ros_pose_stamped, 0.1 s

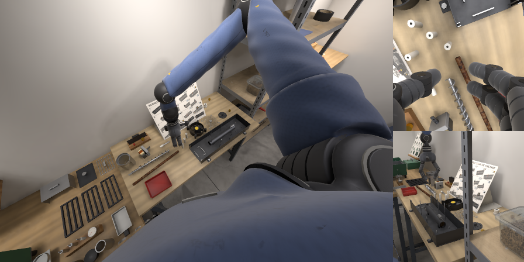R 569 -96 1008, 0 0 -100, -98 17 0, 39, tips 0 -37 177, 15 24 178, -15 24 178. Base. Head -24 55. Camera 124 -36 1726, 52 -23 -82, -41 -91 0
pose: {position: {x: 0.5685, y: -0.0956, z: 1.0083}, orientation: {x: 0.643, y: -0.766, z: -0.001, w: 0.002}}
gripper: {position: 0.0385}
thumb: {thumb_x: 0.0000, thumb_y: -0.0372, thumb_z: 0.1771}
index: {index_x: 0.0152, index_y: 0.0238, index_z: 0.1783}
middle: {middle_x: -0.0152, middle_y: 0.0238, middle_z: 0.1783}
base: {forward: 0.0000, left: 0.0000, turn_left: 0.000}
head: {pan: -0.417, tilt: 0.957}

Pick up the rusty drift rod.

pose: {position: {x: 0.5720, y: -0.1107, z: 0.9921}, orientation: {x: 0.623, y: -0.783, z: -0.002, w: 0.002}}
gripper: {position: 0.0257}
thumb: {thumb_x: 0.0000, thumb_y: -0.0242, thumb_z: 0.1771}
index: {index_x: 0.0152, index_y: 0.0222, index_z: 0.1784}
middle: {middle_x: -0.0152, middle_y: 0.0222, middle_z: 0.1784}
base: {forward: -0.0001, left: 0.0001, turn_left: -0.001}
